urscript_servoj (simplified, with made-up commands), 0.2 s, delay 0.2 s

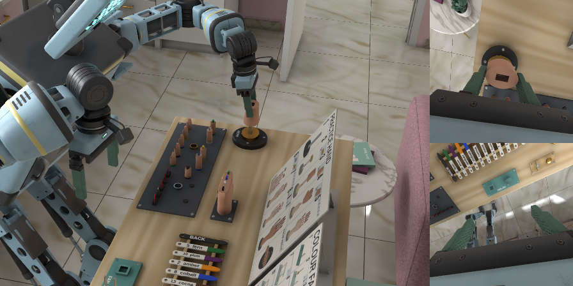R joints 153 63 -88 113 -63 112 -125, 401 -321 310, 0 0 -100, 0 -100 0, 110. L joints 129 74 -97 116 84 -84 53, 482 391 111, 20 3 -98, 19 -98 0, 56. Torso joints 367. Base. Camera 1004 -1190 1100, -31 77 -56, 92 39 3
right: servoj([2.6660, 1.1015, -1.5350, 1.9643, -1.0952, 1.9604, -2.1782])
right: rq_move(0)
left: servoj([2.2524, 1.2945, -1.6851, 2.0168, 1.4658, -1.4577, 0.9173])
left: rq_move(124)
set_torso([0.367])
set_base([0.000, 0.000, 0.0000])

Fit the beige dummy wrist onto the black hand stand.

left: servoj([2.1699, 1.2934, -1.7111, 2.0185, 1.3954, -1.3714, 0.9340])
left: rq_move(147)
set_base([0.000, 0.000, -0.0001])
